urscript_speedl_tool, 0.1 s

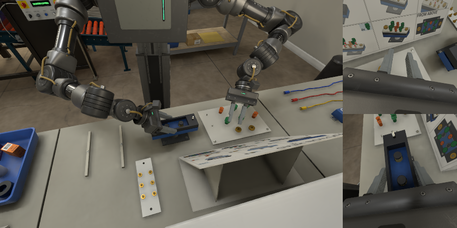R -1 528 391, 76 63 19, 24 0 -97, 59. L 255 514 400, -25 64 -73, -95 0 32, 28. Camera 1429, 0 76 64, 100 0 0

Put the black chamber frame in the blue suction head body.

speedl(in_tool([-0.009, 0.000, 0.007, 0.00, 0.00, 0.00]), a=5) # right
rq_move(141) # right
speedl(in_tool([0.000, 0.000, 0.000, 0.00, 0.00, 0.00]), a=5) # left
rq_move(189) # left
